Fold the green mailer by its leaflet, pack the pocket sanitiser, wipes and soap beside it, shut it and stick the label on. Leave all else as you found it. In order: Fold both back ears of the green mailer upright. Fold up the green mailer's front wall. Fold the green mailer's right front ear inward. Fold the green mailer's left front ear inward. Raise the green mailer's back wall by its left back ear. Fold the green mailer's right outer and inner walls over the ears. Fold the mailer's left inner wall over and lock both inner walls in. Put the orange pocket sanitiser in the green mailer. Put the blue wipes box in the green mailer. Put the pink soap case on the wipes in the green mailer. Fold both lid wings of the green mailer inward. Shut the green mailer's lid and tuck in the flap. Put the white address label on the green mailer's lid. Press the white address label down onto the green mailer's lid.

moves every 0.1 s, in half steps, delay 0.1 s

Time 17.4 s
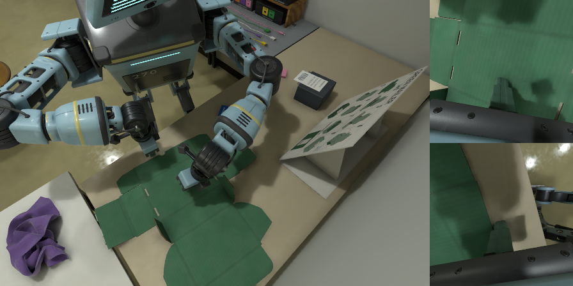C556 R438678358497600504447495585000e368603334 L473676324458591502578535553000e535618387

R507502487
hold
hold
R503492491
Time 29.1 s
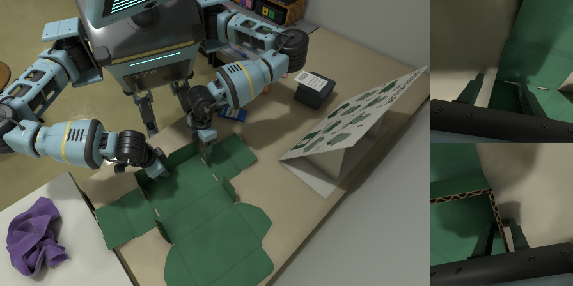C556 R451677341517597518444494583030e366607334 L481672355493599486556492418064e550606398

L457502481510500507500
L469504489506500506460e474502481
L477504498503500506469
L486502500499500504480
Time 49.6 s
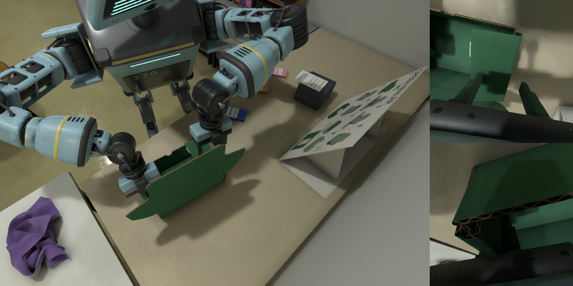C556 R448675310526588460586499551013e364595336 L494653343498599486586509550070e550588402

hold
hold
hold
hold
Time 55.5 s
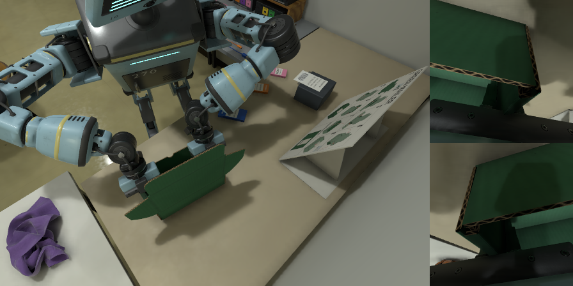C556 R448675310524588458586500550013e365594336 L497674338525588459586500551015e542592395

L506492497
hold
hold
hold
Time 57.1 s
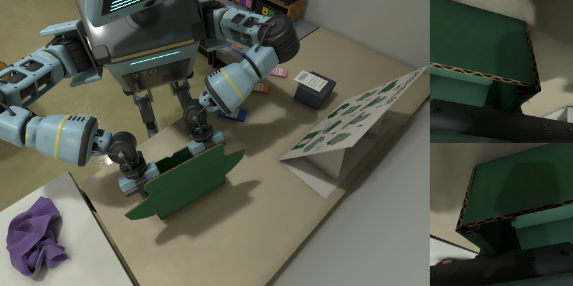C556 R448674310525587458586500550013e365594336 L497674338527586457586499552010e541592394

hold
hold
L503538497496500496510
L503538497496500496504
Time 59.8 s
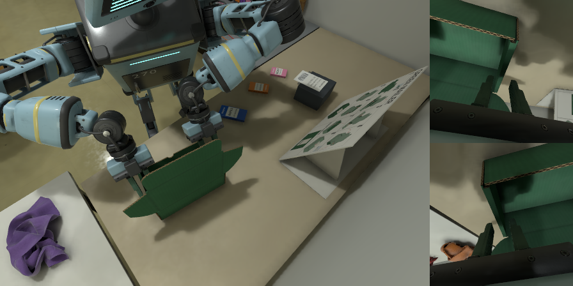C556 R446653315527586457585500553029e357585341 L495652344526586457585500552031e544578402

hold
hold
hold
hold
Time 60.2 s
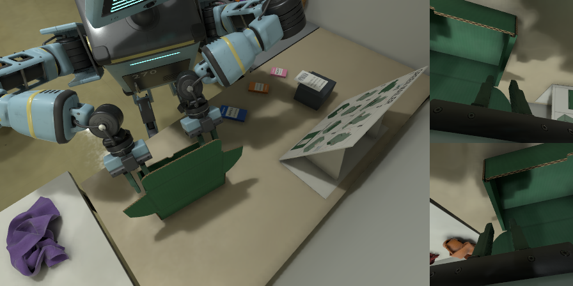C556 R446653315526586457585500553029e357585341 L495651344526586457585500552031e543578402

hold
R503500500
hold
hold
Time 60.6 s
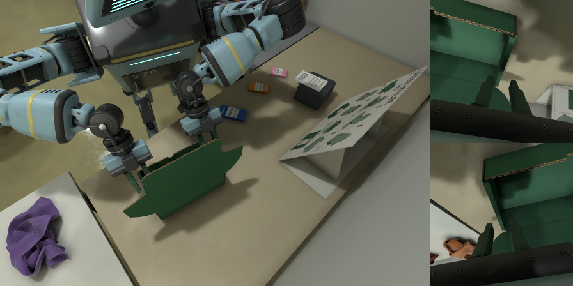C556 R446653315526586457585500553029e357585341 L495652344526586457585500552031e543578402

hold
R457502484e451532505
R415502468
R396502461
R400500462
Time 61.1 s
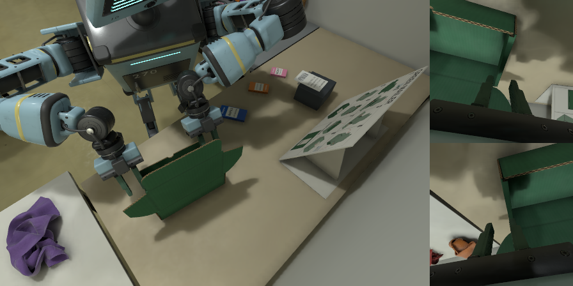C556 R434653310527586457585500553029e342592344 L495652344526586457585500552031e543578402

R402500464
R407502466e426538542
R442502477e454526528 L500500500
R480502492e486510509
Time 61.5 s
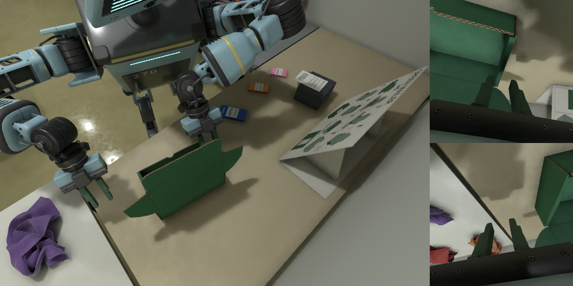C556 R413653303527586457585500553029e327599353 L495652344526586457585500552031e543578402

hold
hold
hold
B500496505
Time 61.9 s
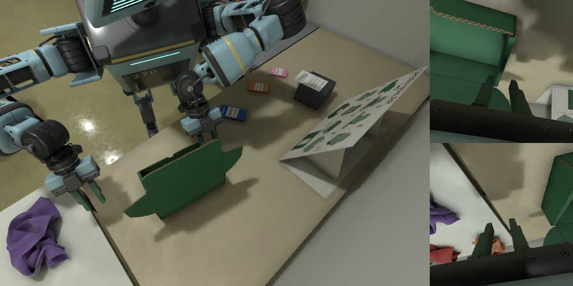C556 R414653302526586457585500553029e327599353 L495652344526586457585500552031e543578402

B499490514
B498483523
B498477531
B498472538
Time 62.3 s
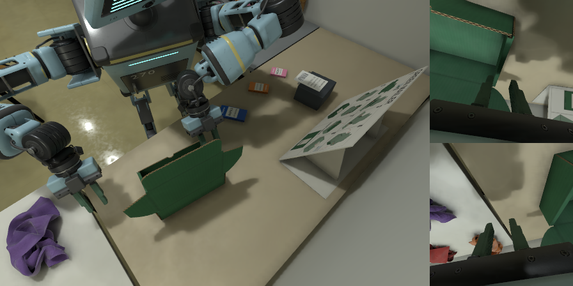C556 R417653300528586458582500557029e327599344 L496652346528586458582500557031e540578407

B498468543
B498467545
B498467545
B498468542
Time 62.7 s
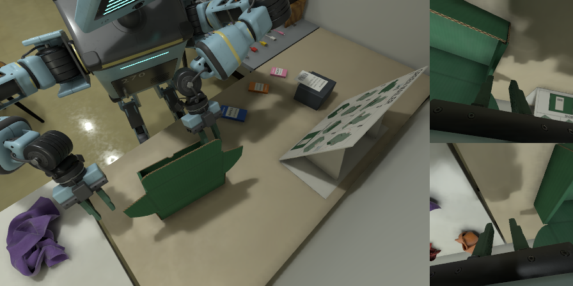C556 R424653295534586462574500567029e330599327 L497652351534586463574500567031e533578418

B498472538
B499477532
B499482525
B499489516
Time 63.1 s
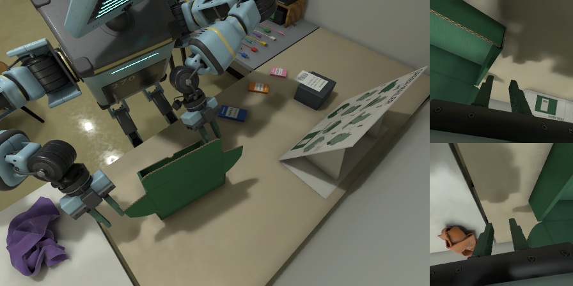C556 R431653292538586466566500575029e334599314 L497652355538586466567500575031e526578425

B500496507
hold
hold
hold
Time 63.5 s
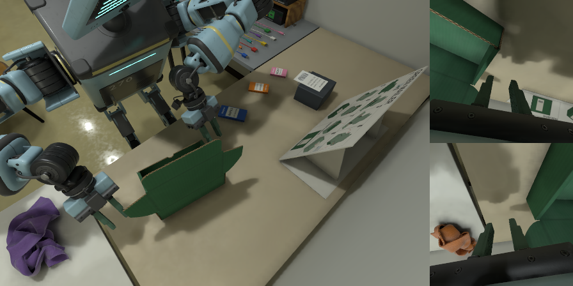C556 R433653291538586467565500576029e335599313 L498652356538586467565500576031e526578426

hold
hold
hold
R500482497502478507500 L523502542501494504500e532514539
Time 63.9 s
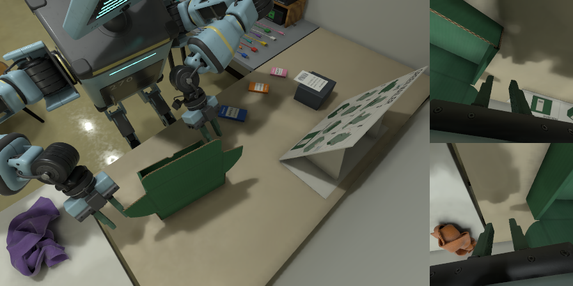C556 R433653291538587468563501578029e334599313 L498652357538587468565500576031e526578426

R500464492502454513500 L550502584504488510500e559528582
R500456492502446513500 L561502601506484511500
R498458493503446514510 L560504599507484510500
R497458489502446516500 L557504597506484508500e547540609
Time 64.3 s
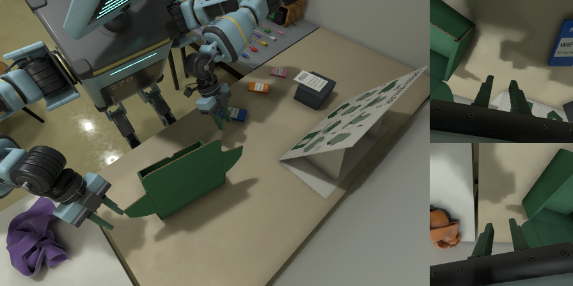C556 R432644290539591483533504594038e335597313 L509652376535590474557502582031e538583446

R498460490502444516500 L557504599506484511540e539544618
R501462493502444516500 L560504599506484511500e525534624
R503464494502446516500 L558504598506484508500e515542623
R507472496502446516500 L557504599506484508500e504550623
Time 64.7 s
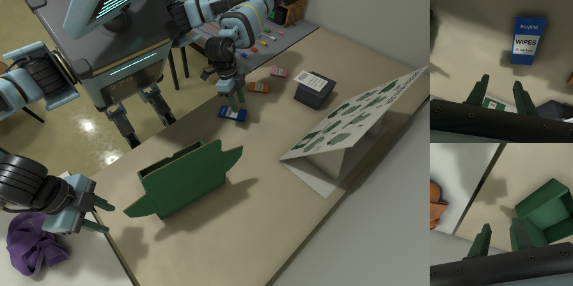C556 R432636288531595500491503600039e342593311 L521653397530593481546503588060e544593473

R516478498503446514500 L558502598507484510500e494548625
R527488504503446514500 L558502598506486511500
R531496508500450514500 L558506598506484511500
R521502507500468508500 L557514597507484510500
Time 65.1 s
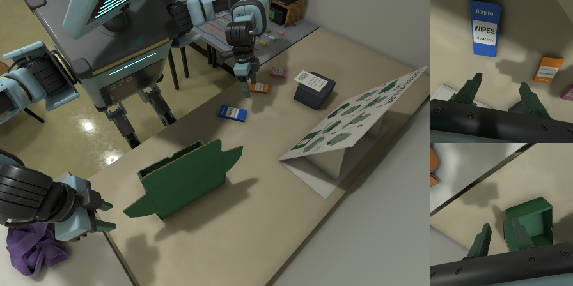C556 R438633289517598512450498587039e355590309 L535654422523597489534502594071e540604499

R507500501 L555524595506484508500
L551538591506484508500
L545544583506486508500
L529532550504490507500
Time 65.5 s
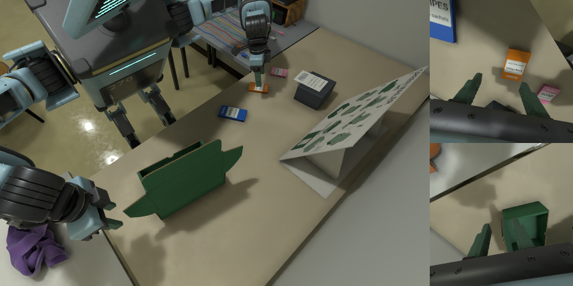C556 R438633289517598513448498586039e357590309 L546663440517598495524501597071e530614518

hold
L500500500501500499500
hold
L500504500
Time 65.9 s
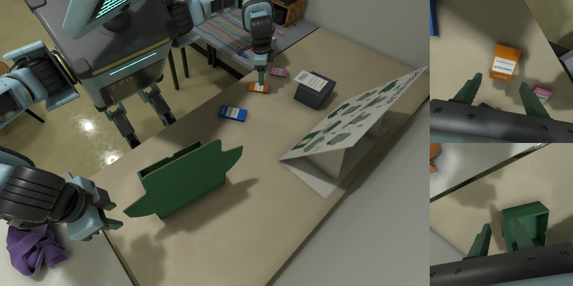C556 R438633289517598513449498586039e357590309 L546663441517598496523500597071e529614519

L494532503500502500500
L486560506500504500500
L489566506
L494554503
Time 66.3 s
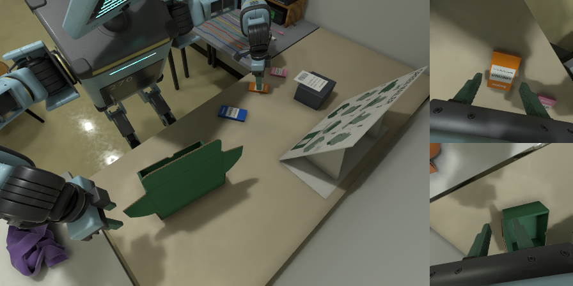C556 R438633289517598513449498586039e357590309 L544675442517599496525500597071e528615520

L496530501
L499510501
hold
hold
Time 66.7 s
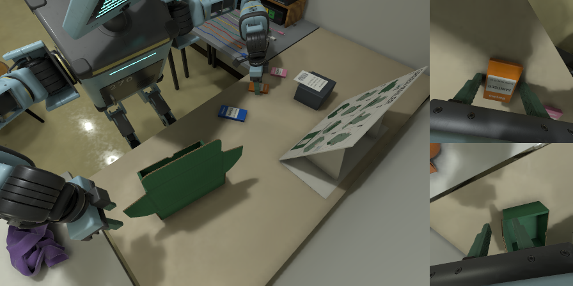C556 R438633289517598513449498586039e357590309 L544677442517598496525500597071e528615520

L500500500500500500497
hold
L500500500500500500497
hold
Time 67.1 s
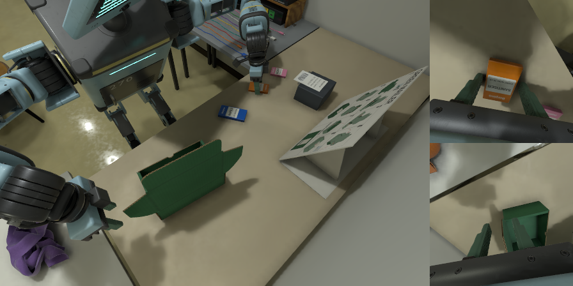C556 R438633289517598513449498586039e357590309 L544677442517598496525500597065e528616520

L500500500500500500497
hold
L500498500500500500497
hold
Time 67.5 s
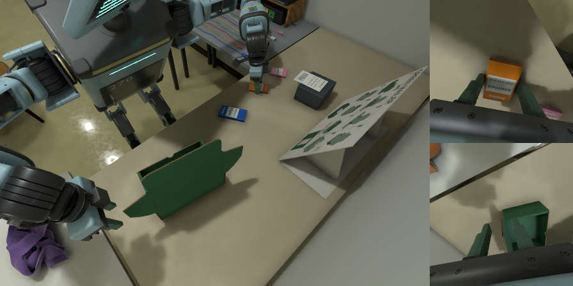C556 R438633289517598513449498586039e357590309 L544677442517598496525500597059e528615520

L500500500500500500497
hold
L500500500500500500497
hold
L500500500500500500497
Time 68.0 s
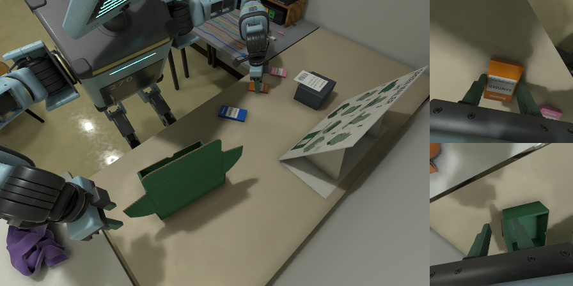C556 R438633289517598513449498586039e357590309 L544677442517598496525500597053e528615520

hold
L500494497
L496456487500502500500
L491416475500506500500
L481402454500512500500
L469408431500516500500
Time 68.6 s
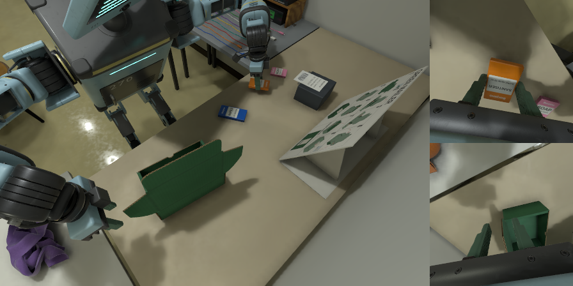C556 R438633289517598513449498586039e357590309 L542665438517598495528500596053e532613516

L460432409500518500500
L454460395500518500500e549448392
L450484388501518501500e542442379
L448494384500518500500
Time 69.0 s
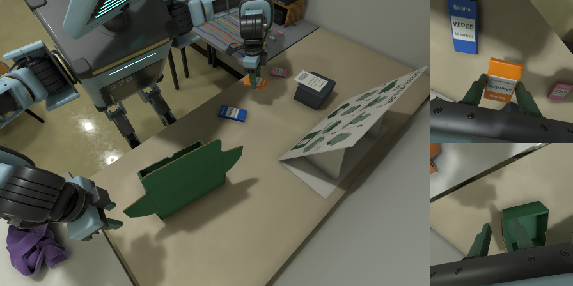C556 R438633289517598513449498586039e357590309 L534652418516598493541500591053e542602493

L448498384499518501500
L447498385499518501500
L447498385499518501500e498474373
L447500385499518501500e488478377
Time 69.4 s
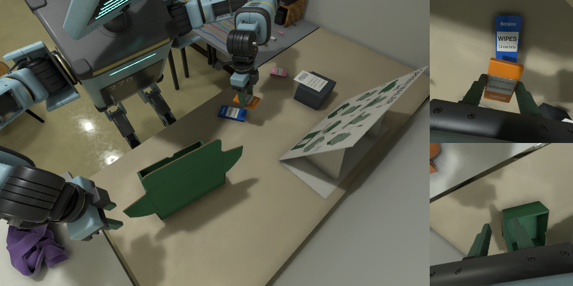C556 R438633289517598513449498586039e357590309 L522652393515599491553500585053e544595464

L448500384497518500500e478486379
L447500385499518499500e471494383
L444498388500518500500e461496385
L437498392499518501500e453496391
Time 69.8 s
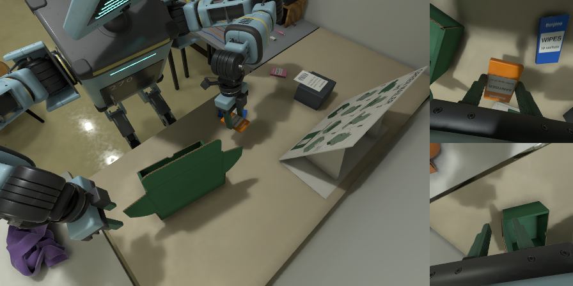C556 R438633289517598513449498586039e357590309 L511651367514599490564499577053e538593437

L422502402497520500500
L409504412497520500500
L402504420497518500500
L401504424499518499500e428502416
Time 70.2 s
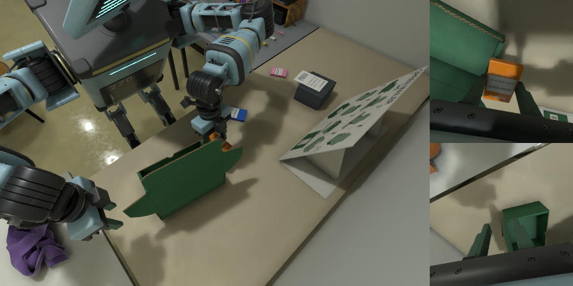C556 R438633289517598513449498586039e357590309 L493652346511599488574500567053e525594416

L400504425500518500500e418502418
L400504425499518501500e415506427
L400504425499518501500
L407504430499516499500
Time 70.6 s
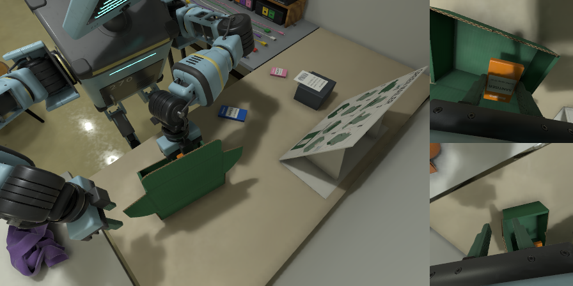C556 R438633289517598513449498586039e357590309 L471652330510599486583500556053e505595399

L443502456499510499500
L483500486
L503498500499500501500
hold
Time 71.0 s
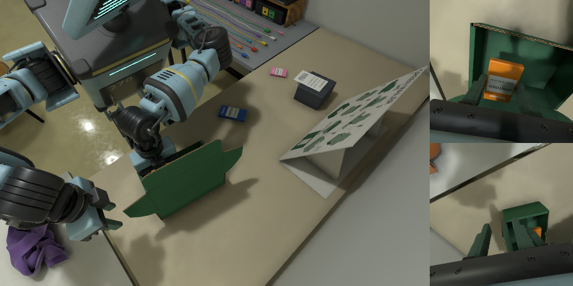C556 R438633289517598513449498586039e357590309 L461653322509599486586499551053e497597394

L501508501
L504540501
L506574503e508530500
L504592504
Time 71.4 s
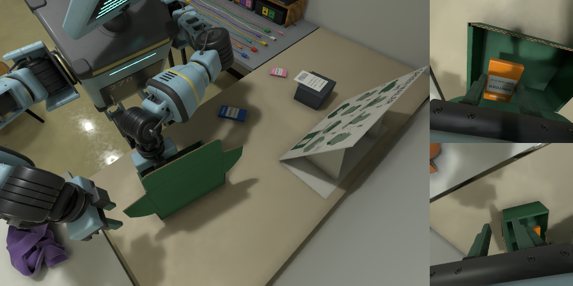C556 R438633289517598513449498586039e357590309 L461659322509599485586500551053e498601394

L501588501
L500566500
L500536500
L500514500
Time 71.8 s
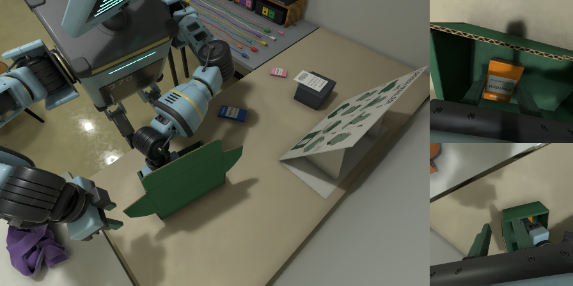C556 R438633289517598513449498586039e357590309 L462676322509599485586500551053e498609393

L499504501500500500513
hold
hold
hold
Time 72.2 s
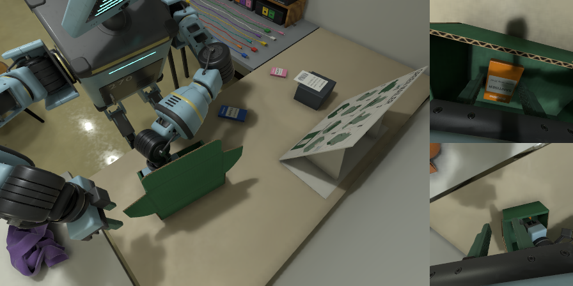C556 R438633289517598513449498586039e357590309 L462676323509599485586500551066e498609393

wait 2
L501456499
L503412500
L513394510500498500500e516440515
L527402521500494500500e527440524
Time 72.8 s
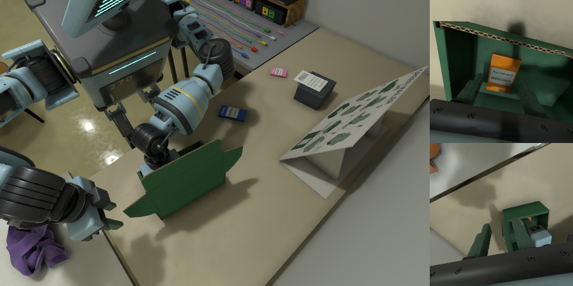C556 R438633289517598513449498586039e357590309 L462664323509598485586500552066e500601395

L553432540500486500500e550456537
L579466559500478500500e575470555
L592488569501476501500
L593492570501476501509
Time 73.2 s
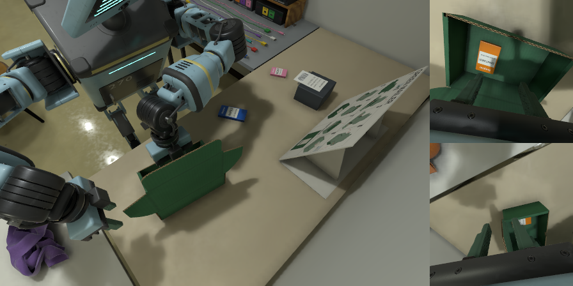C556 R438633289517598513449498586039e357590309 L475651333511598486579500562066e515594406

L592494572501476499500
L592496572501476499500e566490578
L588498576503476500500e559490580
L582500582501476501500e555498584
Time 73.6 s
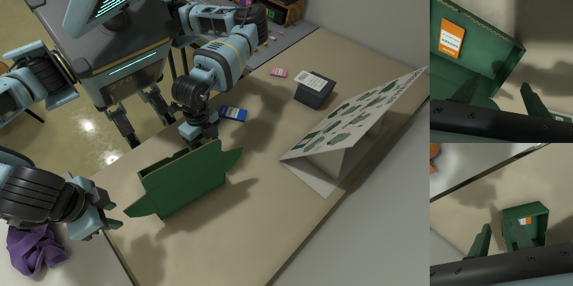C556 R438632289517598513449498586039e357589309 L497650351513598488565500576075e530592423

L567504592500476500500e551498591
L550508601501474499500
L536512607501474499500
L530518610503476500500
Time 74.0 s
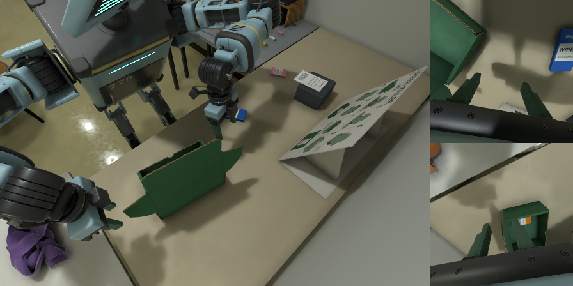C556 R438633289517598513449498586039e357589309 L508651370515598491551500586075e540593443

L530522610501476501500
L529530608500476500500e520516603
L527542604501476499500
L524546593503478500500
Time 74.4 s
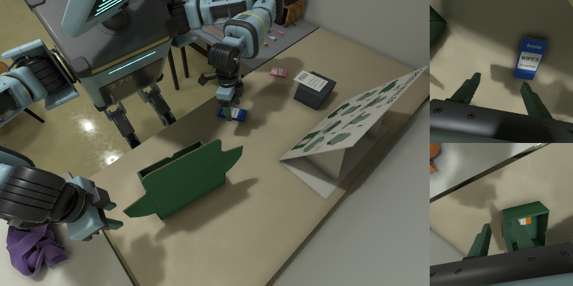C556 R438633289517598513449498586039e357590309 L515659397517598494532501595075e545597466

L514532555501486501500
L505512518
hold
hold
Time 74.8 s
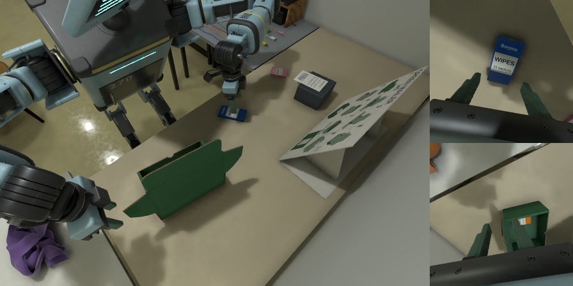C556 R438633289517598513449498586039e357590309 L517663404516599495526501597075e545600473

L490532502501504499500
L483564506500506500500
L485568505500506500500e503526486
L492554503e501520487
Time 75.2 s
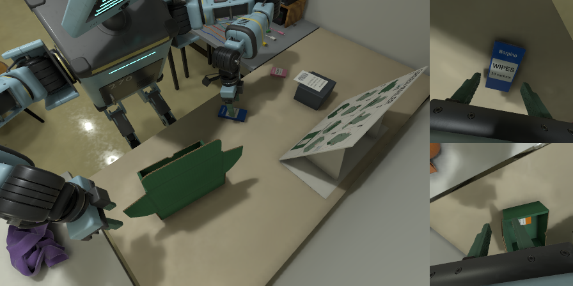C556 R438633289517598513449498586039e357590309 L515672405516599495529500596075e546605471

L496530501e501514496
Le500506500
hold
L500502500
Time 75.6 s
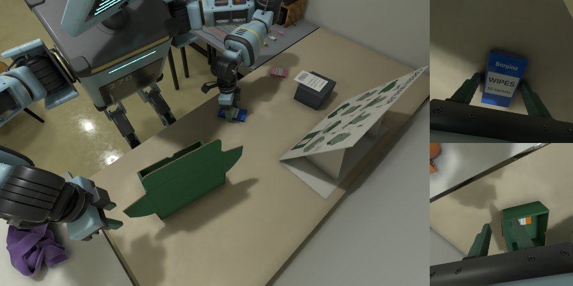C556 R438633289517598513449498586039e357589309 L514677405517598495530500596075e546606470

L500500500500500500497
hold
L500500500500500500497
hold
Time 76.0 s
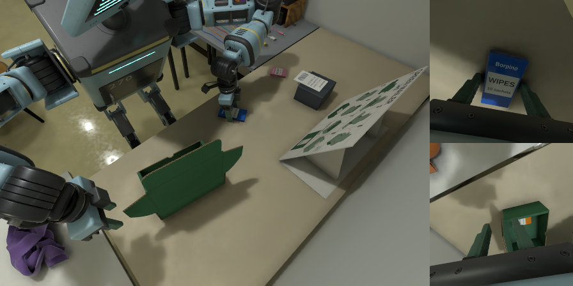C556 R438633289517598513449498586039e357589309 L514677405517598495530500596069e546606470

L500500500500500500497
hold
L500500500500500500497
hold
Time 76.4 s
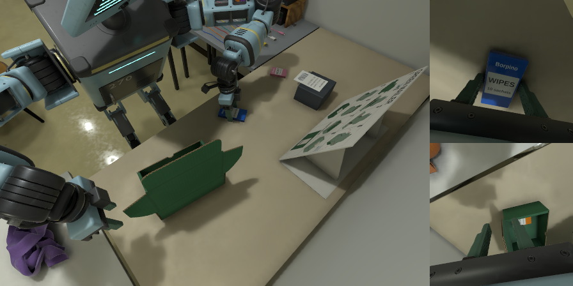C556 R438633289517598513449498586039e357589309 L514677405517598495530500596063e546607470

L500500500500500500497
hold
L500500500500500500497
hold
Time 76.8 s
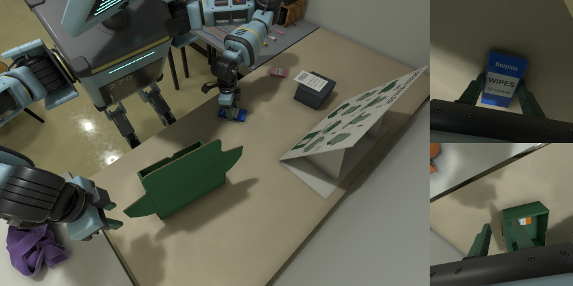C556 R438633289517598513449498586039e357589309 L514677405517598495530500596058e546607470

L500500500500500500497
hold
L501494499
L500460492500504500500
Re500502500 L498422482500508500500e496460496
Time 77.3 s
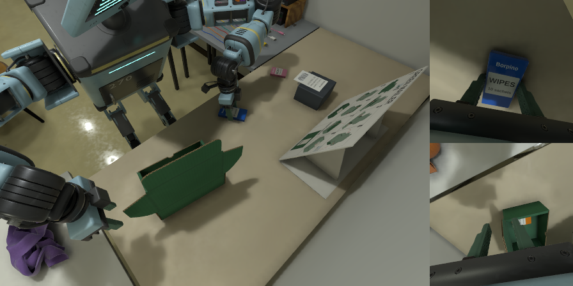C556 R438633289517598513449498586039e357589309 L514674404517598495531500595057e546605470

L494404466500514500500e495446485
L492404448500522500500
L490420427500526500500
L487444410500528500500
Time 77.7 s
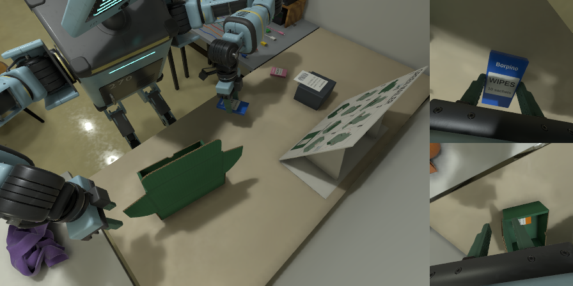C556 R438633289517598513449498586039e357589309 L512654393516598492545500589057e544595462

L484472396500528500500
L482492389500526500500e477490403
L481502387499526501500e471498403
L475506390497526500500e466500406
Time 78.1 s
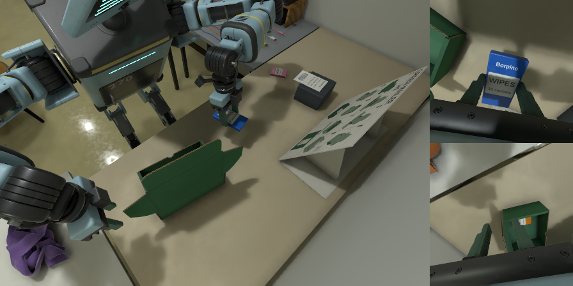C556 R438633289517598513449498586039e357590309 L509650370513599490562500578057e539592442

L461508396499526499500
L443508403499526499500
L426508412497526500500
L418508421497526500500e443508418
